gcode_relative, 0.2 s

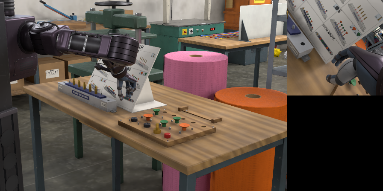R 365 -303 86, 0 2 -100, 99 -11 0, 33, tips 13 17 104, 20 62 106, 5 62 105, -9 34 55, -18 33 50. Base. Camera -1039 -1154 550, 85 46 -27, 48 -88 0

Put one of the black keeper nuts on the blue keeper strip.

G91 G1 X-26.0 Y-37.7 Z-4.7 A-0.3 B0.1 C2.0 S33.0
